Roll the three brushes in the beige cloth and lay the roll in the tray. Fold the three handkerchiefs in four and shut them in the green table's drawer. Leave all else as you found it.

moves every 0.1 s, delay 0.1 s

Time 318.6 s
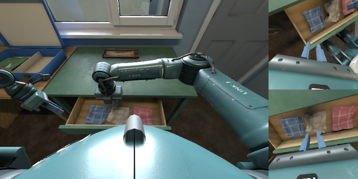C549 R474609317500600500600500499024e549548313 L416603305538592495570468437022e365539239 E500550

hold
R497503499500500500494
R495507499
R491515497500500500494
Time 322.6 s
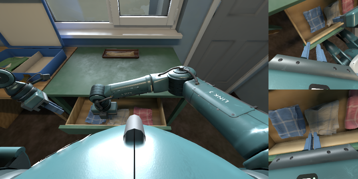C549 R468625309500600500600500499005e542556310 L416602305538592495570468437022e365539239 E500550

R512472509
R513473509
R514474509
R516474509
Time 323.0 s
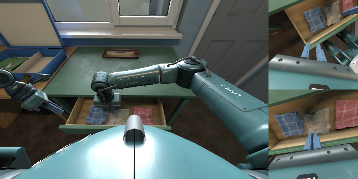C549 R474613313500600500600500499005e548549313 L416602305538592495570468437022e365539239 E500550

R518476509
R518479508
R513485506
R509490504
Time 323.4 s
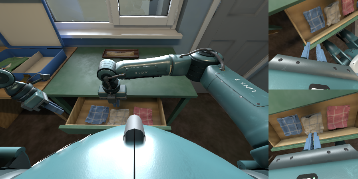C549 R481604316500600500600500499005e555544314 L416602305538592495570468437022e365539239 E500550

R504496502
R501499501
hold
hold
R502499500500500500540 L503500499500502499504
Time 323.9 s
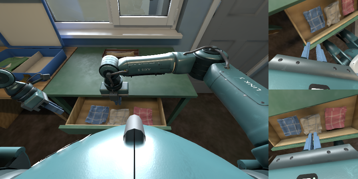C549 R482603317500600500600500499005e556544314 L416602305538592495570468437022e365539239 E500550

R505498500500501500540 L505500497501505498500
R510496501500502500540 L510501495503509496500
R514495501500502500540 L513501493504512495500
R516494502500503500533 L517502491504514494500
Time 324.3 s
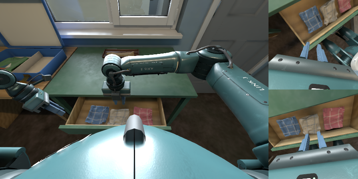C549 R485601317500600500600500497036e560543314 L420603303542591493561467428026e365539239 E500550

R518493502500504500500 L518502490505514493500
R521492502500505500500 L519503489506514492500
R523492501500505500500 L520504489507514492500
R525492501500506500500 L521505489508514492500
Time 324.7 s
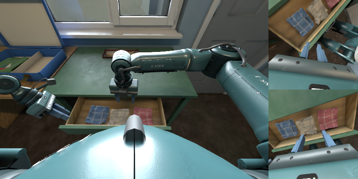C549 R494598318499600501600501491060e569541313 L428604298550586490540467414026e365539239 E500550

R526492502500507499500 L523506488508513492500
R530490502500509499500 L525507487508513492500
R533489502499510500500 L526508487508512492500
R536489503499511500500 L528510487508511492500
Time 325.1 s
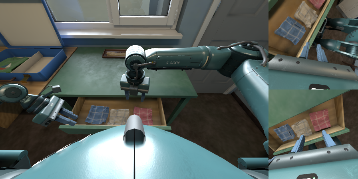C549 R506594318500600500598500478060e581539311 L438607293558581489519474405026e366539239 E500550

R538490503500512500500 L529511486508509492500
R538489503500513500500 L529511485508508493500
R538489502500513500500 L527512486508506494500
R538489503500514499500 L526514486509504495500
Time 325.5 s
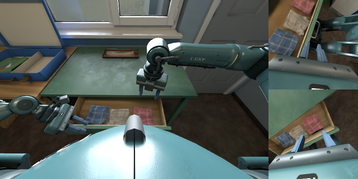C549 R522589319499600500592501461060e596537304 L450612287565575491505484401026e366540242 E500550

R539489503500515499500 L525517486511504496500
R539490502499515500500 L524518488513504497500
R538491502499516500500 L523519490513503498500e503507514
R535493502500515499500 L521518493512501500500e504511517
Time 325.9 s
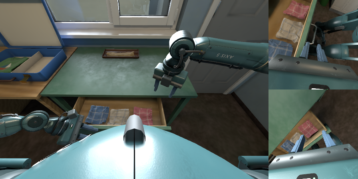C549 R539585320499600500581500441060e609536295 L461619281570572500499501400026e366541248 E500550

R532495501500513499500 L520517496510501502500e504515519
R529496500500512500500 L518517498508501505500e505518521
R526497500500510500500 L515516500507500508500e507522519
R523498500500509500500 L513515502508499509500e508524516
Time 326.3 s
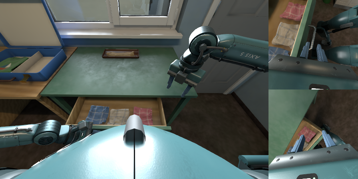C549 R551583320500600500569500428060e618535286 L469625279566575508498513401026e369549256 E500550

R517499501500507500500 L509512503507498508500
R512499501500505500500 L506508503505498507500
R506500500 L503504502503499504500
hold
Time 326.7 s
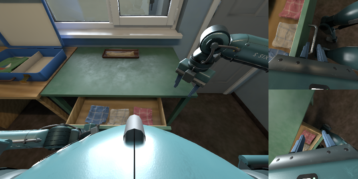C549 R557583320499600500564501423060e621535281 L473629280559579516499521402026e371556260 E500550

R500500500
hold
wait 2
L501502501501500502500
L502504501502500504500
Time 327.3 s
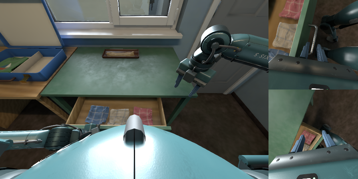C549 R557583320500600500564500423060e621535281 L473629281559579516499521402026e371556260 E500550

L504507501505499506500
L505510502507498508500
L506512503508498509500
L506511504508498509500
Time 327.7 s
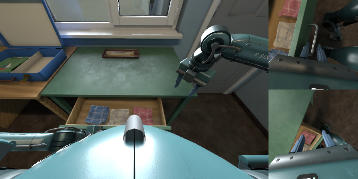C549 R557583320500600500564500423060e621535281 L475632281551583524499528404026e375564264 E500550

L505508503506498507500
L503505501504498505500
hold
L501501500
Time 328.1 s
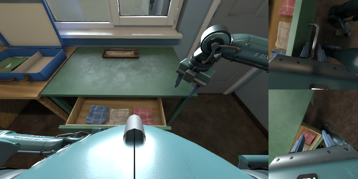C549 R557583320500600500564500423060e621535281 L476635283543584532499536407026e379570267 E500550

hold
L500500500
L500500500500500500474
hold
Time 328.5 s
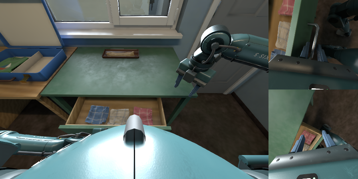C549 R557583320500600500564500423060e621535281 L476635283543585532499536407026e379571267 E500550

L500500500
hold
hold
hold
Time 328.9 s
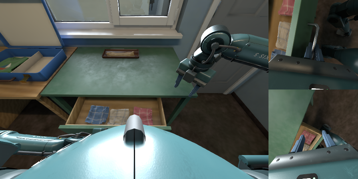C549 R557583320500600500564500423060e621535281 L477635283543585532498536407010e379570267 E500550

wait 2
L500500503501499500500
L500500509503499500500
L500501518507499500500
L500501530511499500500
L501501538514499500500
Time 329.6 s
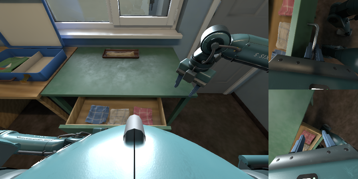C549 R557583320500600501564501423060e621535282 L477635285543583535498540408010e380571267 E500550

L501501540515499500500
L501501539514499500500
L501501539514499500500
L500501539514499500500
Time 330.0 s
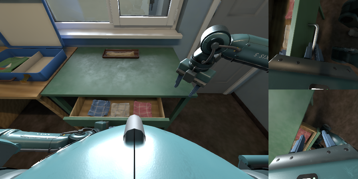C549 R557583320500600500564501423060e621535282 L477635297544576549498555416010e381572268 E500550

L500501538514499500500
L500501538513499500500
L500501538512499501500
L500501539512499501500e508506509
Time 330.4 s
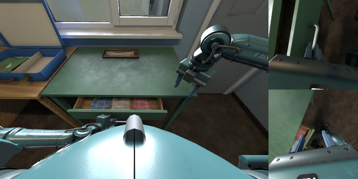C549 R557583320500600500564501423060e621535282 L477635310544566561499568427010e382574269 E500550

L500501538513499501500e508506509
L500500537512499501500
L500500537510499501500
L500501537507499501500
